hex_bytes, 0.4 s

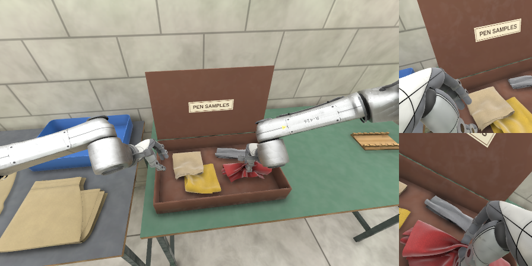R 201 607 446, -6 100 0, 11 0 99, 0, tips 17 37 123, 20 53 123, 7 49 68, -11 46 60. L -132 517 392, 44 90 5, 12 0 -99, 35, tips 14 -25 134, 25 -76 135, 7 -76 135, -11 -44 72. Base. Camera 1511, 0 69 73, 100 0 0

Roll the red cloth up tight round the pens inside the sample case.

82B8D37A180785573EFFF800800800800800800800800800800800800800800800800800800AA2800800800800800800800800800800800800800800800
